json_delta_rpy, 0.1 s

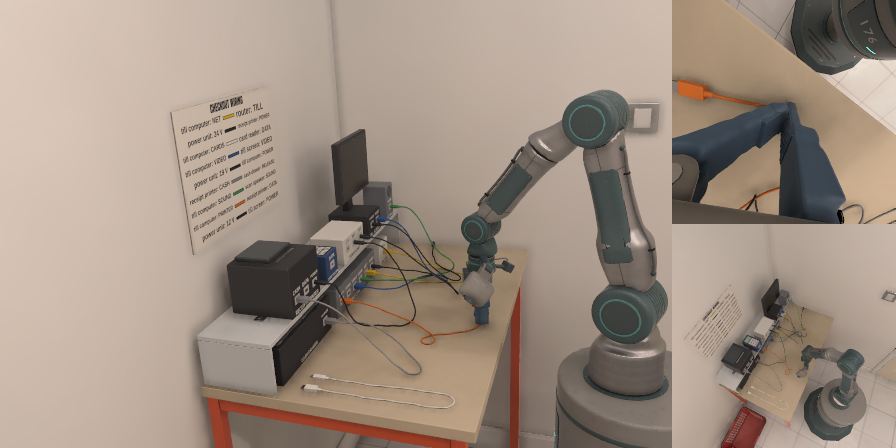R 373 -82 835, 0 0 -100, -41 91 -1, 0. Base. Camera -30 1352 1594, 46 -83 -31, -88 -47 -8

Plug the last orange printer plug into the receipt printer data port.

{"arm": {"position": {"x": -0.1, "y": 1.3, "z": 0.7}}}
